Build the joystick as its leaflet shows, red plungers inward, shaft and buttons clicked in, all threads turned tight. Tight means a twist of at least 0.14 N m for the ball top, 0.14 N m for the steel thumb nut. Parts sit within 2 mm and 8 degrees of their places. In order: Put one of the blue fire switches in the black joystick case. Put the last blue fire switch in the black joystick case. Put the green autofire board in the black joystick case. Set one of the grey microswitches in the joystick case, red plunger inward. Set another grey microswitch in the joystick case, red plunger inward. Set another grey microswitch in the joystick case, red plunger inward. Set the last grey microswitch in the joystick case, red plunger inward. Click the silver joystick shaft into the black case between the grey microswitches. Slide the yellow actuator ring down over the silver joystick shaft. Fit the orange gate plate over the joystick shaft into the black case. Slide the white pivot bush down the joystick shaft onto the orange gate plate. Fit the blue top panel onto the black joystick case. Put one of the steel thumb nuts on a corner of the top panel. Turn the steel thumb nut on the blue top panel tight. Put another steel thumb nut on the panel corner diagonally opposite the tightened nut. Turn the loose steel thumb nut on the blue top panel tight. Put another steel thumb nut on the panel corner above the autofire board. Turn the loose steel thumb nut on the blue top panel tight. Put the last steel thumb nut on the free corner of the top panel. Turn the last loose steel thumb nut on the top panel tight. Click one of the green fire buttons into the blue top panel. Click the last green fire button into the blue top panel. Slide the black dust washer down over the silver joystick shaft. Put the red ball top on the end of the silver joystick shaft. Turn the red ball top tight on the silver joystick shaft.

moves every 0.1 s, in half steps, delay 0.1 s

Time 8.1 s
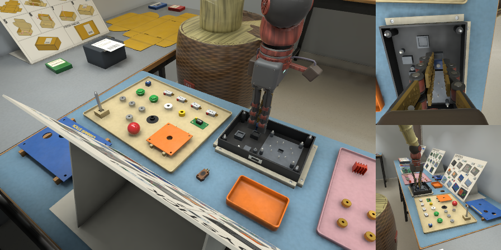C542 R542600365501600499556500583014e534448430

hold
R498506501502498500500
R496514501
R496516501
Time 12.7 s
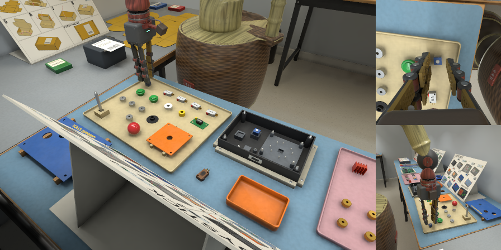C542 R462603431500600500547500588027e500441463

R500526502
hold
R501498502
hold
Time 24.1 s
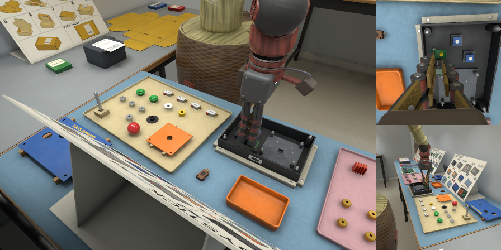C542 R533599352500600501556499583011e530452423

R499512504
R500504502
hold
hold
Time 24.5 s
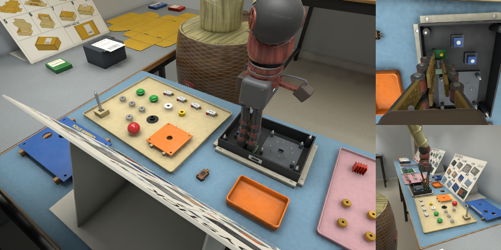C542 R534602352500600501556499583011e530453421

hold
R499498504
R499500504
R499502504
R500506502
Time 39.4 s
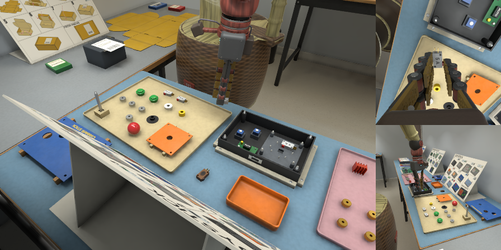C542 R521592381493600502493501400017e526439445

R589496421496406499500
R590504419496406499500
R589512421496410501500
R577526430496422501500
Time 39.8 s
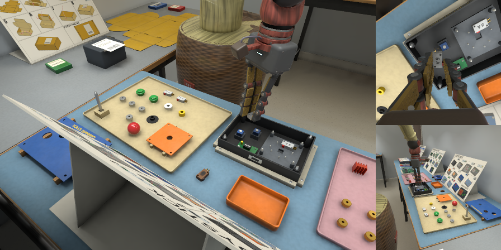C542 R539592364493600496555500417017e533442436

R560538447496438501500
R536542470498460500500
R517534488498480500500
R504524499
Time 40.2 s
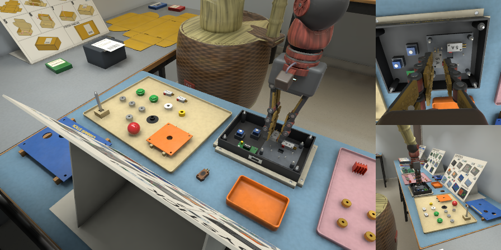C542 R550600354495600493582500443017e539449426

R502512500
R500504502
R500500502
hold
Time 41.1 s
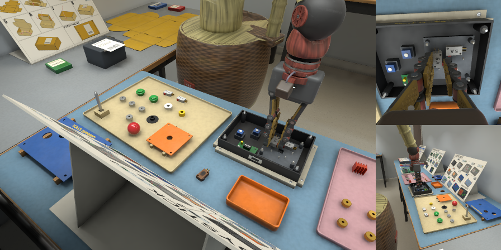C542 R550604354495600492583500444017e540451423

R499508504
R499506504
hold
R501498502
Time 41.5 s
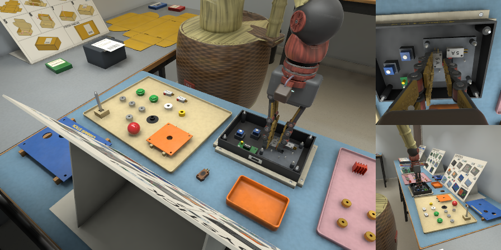C542 R550605354495600492583500444017e540452422

hold
hold
R500498502500498500510
R500498502500498500505
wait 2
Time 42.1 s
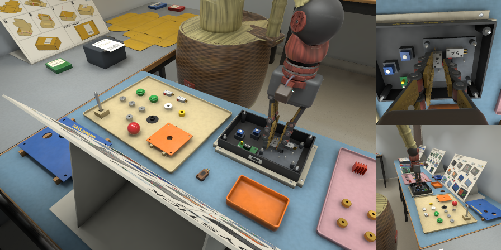C542 R550606354495600492583500445019e541453422

hold
hold
hold
hold
hold
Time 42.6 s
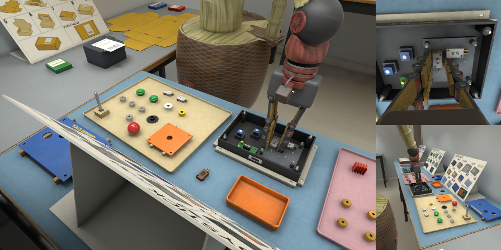C542 R550606354495600492583500445022e540453422

R499476504500502500500
R494454509500506500500
R473436526498520500500
R451436550500538498505
R428452567501554496500
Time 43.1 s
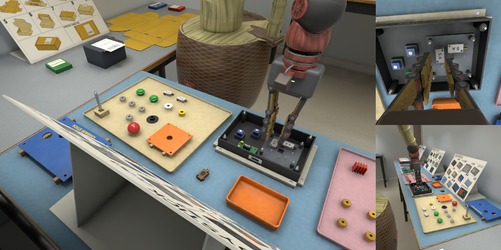C542 R548599356494600492580500440022e539448427

R415472576503564497500
R410490583504568499500
R410496583504570501500
R409500585504570501500
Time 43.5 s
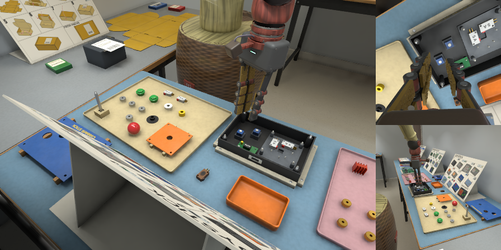C542 R532592370495600495548498412028e531441439

R407498584502570500500
R407496584501570502500
R407498584503570503500
R409504585503570505500
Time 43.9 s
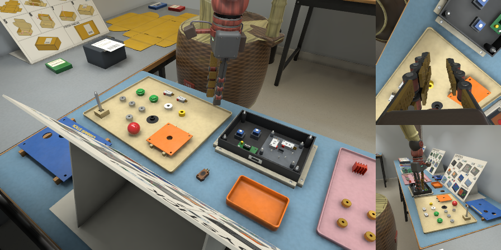C542 R513592387494600499501499400027e523438449

R410510581503568505500
R420526575502562507500
R431542563503552505500
R455552540501534504500
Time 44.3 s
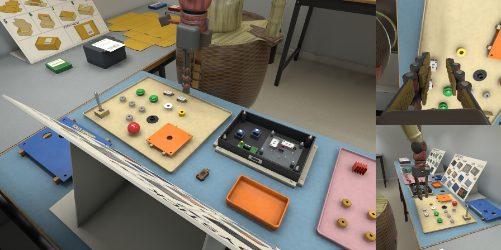C542 R496595403493600504455500411027e517437454

R479548519501518504500
R494530509
hold
hold
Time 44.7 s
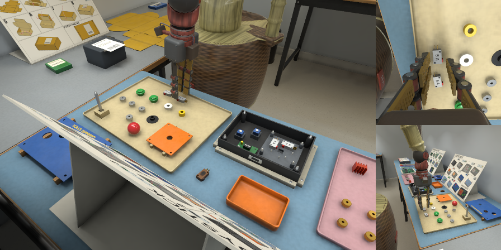C542 R490604408492599506441500419027e512442448

hold
R500510502
R500520500
R502518500
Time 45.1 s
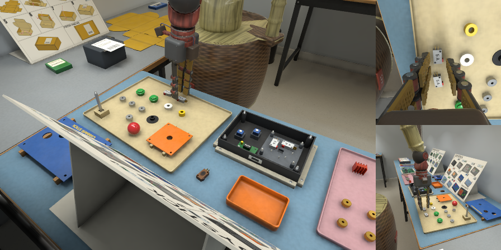C542 R490606408491599506441500419027e512443446

R500506500
hold
hold
R501496504500500500482
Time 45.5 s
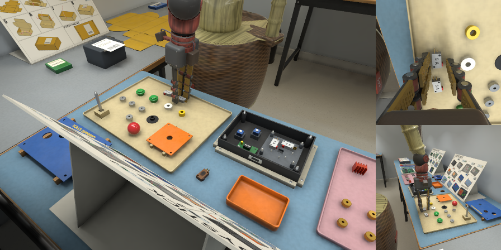C542 R490608408491599506441500419027e512444445

hold
hold
R500498502
hold
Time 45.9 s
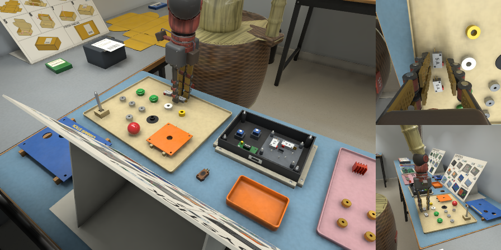C542 R490608408491599506441500419025e512444445

hold
hold
hold
hold
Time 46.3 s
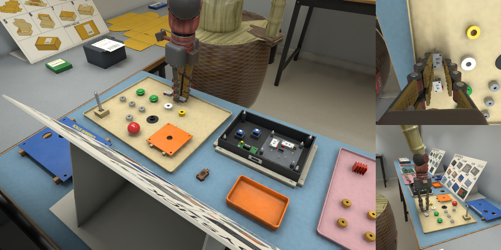C542 R490608408491599506441500419018e512444445

hold
hold
hold
hold
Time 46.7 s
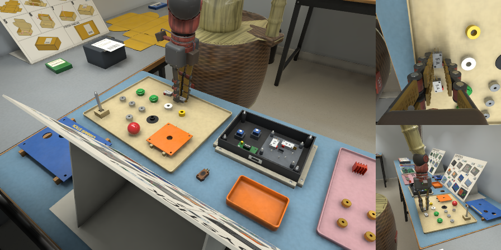C542 R490608408491599506441500419017e512444445

hold
R502474500498502500500
R507450496498510500500
R523430481496532499500
R539428466494556499500
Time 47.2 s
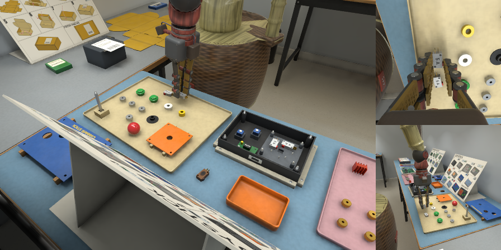C542 R491602407492599506437499422017e513441449

R552442449492576498500
R559464443492586498500
R562486439493590496500
R562494439491590496500
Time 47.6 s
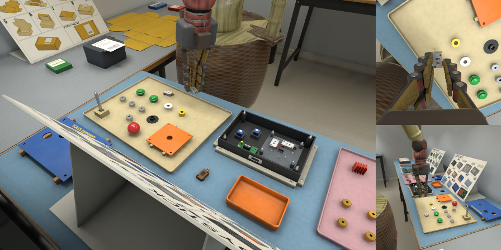C542 R501592397494600504406496465017e519437454

R562498439491592496500
R564496442493592494500
R564498442493592494500
R562498439493592494500
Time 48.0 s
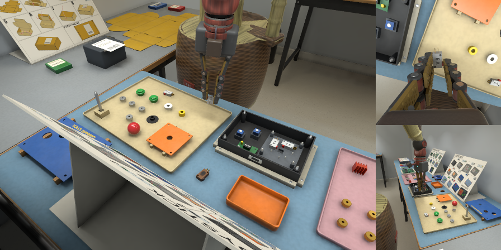C542 R514591384498600502404497529017e522439448

R562500439496592493500
R562498439496592493500
R562498439496592493500
R562496441496592493500
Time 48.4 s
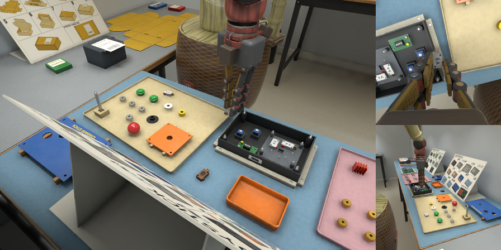C542 R527592371501600500441501581017e526442440

R562498441498592491500
R562500439500592490500
R562506439500592490500
R562512441500590490500
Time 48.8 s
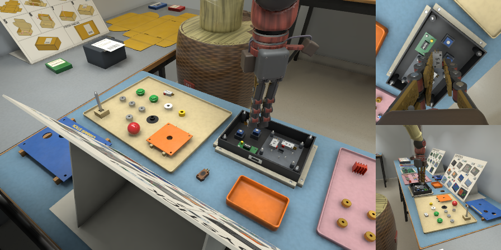C542 R539592358505600498501502600017e530445433

R556528450500580492500
R545540458500566492500
R529540474499542494500
R513532489499522496500
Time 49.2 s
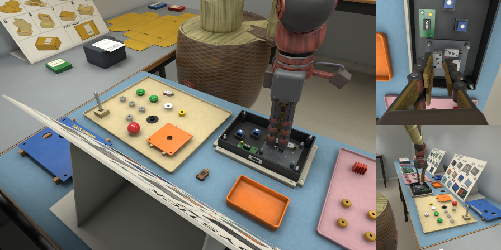C542 R550598348508600495551500586017e535451424

R502522499
R500512502
R500504502
hold
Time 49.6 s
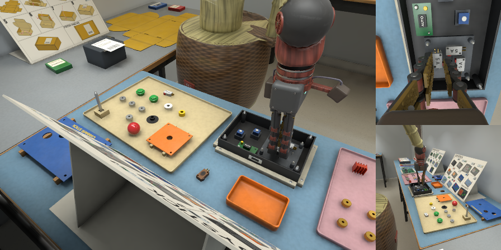C542 R551603347509599494556500583017e535454420

hold
hold
R501498504
R501500504
R499502504
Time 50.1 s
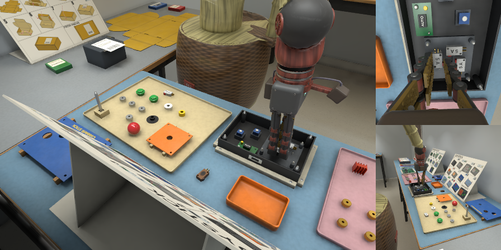C542 R551603347509599494556500583017e536455420

R500506502
R500508502
R501508502
hold
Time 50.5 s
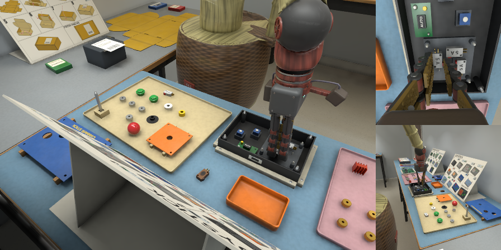C542 R551605347509599495556500583017e536456419

hold
R499498504500500500510
R499498504500500500505
hold
hold
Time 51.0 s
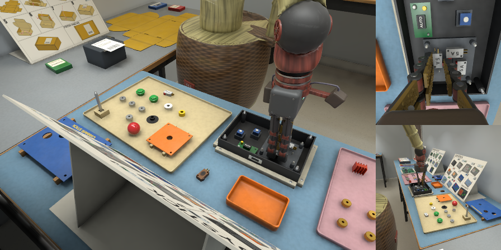C542 R551605347509599494556500583017e536456418

hold
hold
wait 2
R499474504500498502500
R494452509500492502500
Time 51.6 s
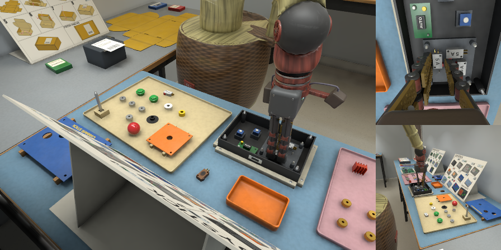C542 R551606347509599495556500583022e536456418

R475434527497468503500
R453438550497442505505
R437454565498422508500
R429474569498412510500
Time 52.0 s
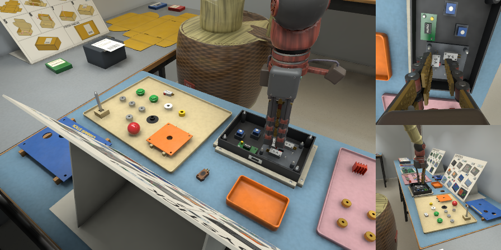C542 R544594353507600495531503595022e532447430

R427490571500408510500
R427496571500406510500
R429500571501406511500
R427500573502408509500
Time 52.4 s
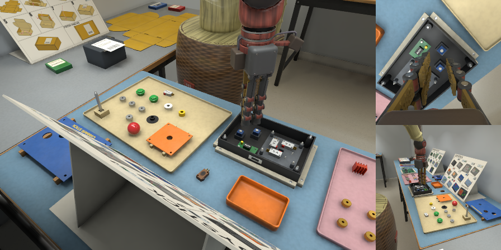C542 R532592365505600497475504597027e528443437

R427498573502408509500
R427498573502408509500
R428498573504408507500
R427498573504408507500
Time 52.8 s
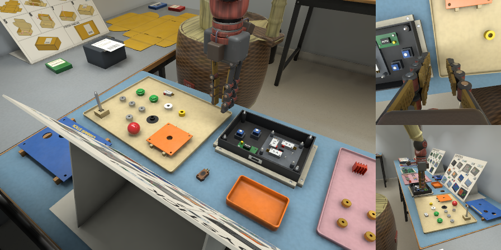C542 R517592380501600499421502561027e523440446

R427498571504408507500
R427498573506408508500
R427498573509408506500
R427498573509406506500
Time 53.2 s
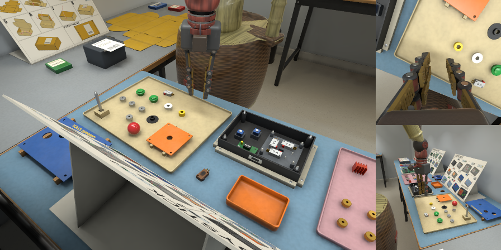C542 R502592394497600501400497501027e519438453

R427502571509408504500
R427508571509408504500
R430526567509412504500
R437542563509422504500
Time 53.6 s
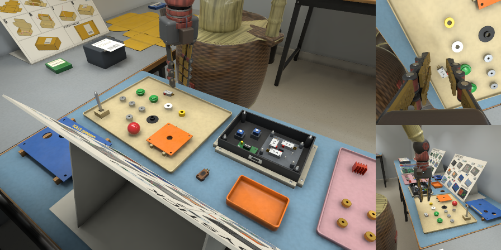C542 R488593408494600503420497439027e515437459

R458552543507446504500
R478548521503472503500
R494530509501490502500
hold
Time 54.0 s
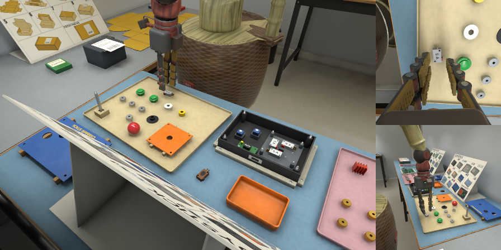C542 R478604417492600505451500413027e508441453

R501498504
hold
R500500502
R500510502
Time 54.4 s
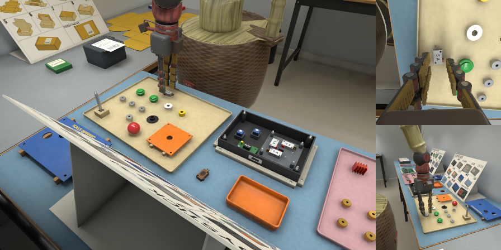C542 R479604417491599505452500412027e508441453

R500520502
R500516502
R500506502
hold
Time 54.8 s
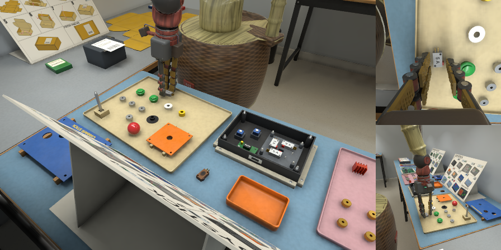C542 R478608417491599505452500413027e506443451

hold
hold
R500498502500500500482
hold
